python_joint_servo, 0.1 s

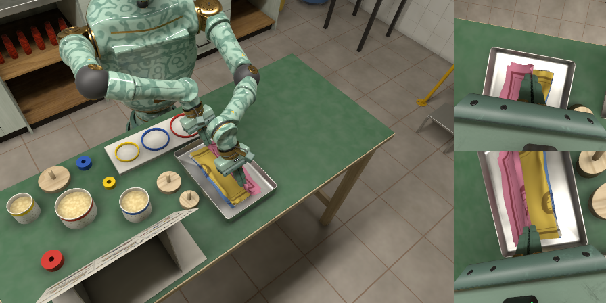R joints 118 5 -115 106 -125 67 -97, 478 59 924, 39 19 -90, 16 -98 -13, 2. L joints 85 7 -68 61 78 -111 -89, 679 89 924, 40 18 -90, 16 -98 -12, 2. Torso joints 273. Base. Camera 1190 -278 1905, -52 31 -80, 45 89 5
right.servo_j([2.060, 0.085, -2.009, 1.846, -2.181, 1.164, -1.697])
right.gripper.move(0.002)
left.servo_j([1.478, 0.121, -1.193, 1.068, 1.354, -1.931, -1.559])
left.gripper.move(0.002)
torso.move(0.273)
base.move(0.000, 0.000, 0.000)

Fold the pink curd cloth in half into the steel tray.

right.servo_j([2.032, 0.128, -2.019, 1.873, -2.217, 1.128, -1.671])
right.gripper.move(0.000)
left.servo_j([1.478, 0.074, -1.215, 1.006, 1.327, -1.920, -1.573])
left.gripper.move(0.000)
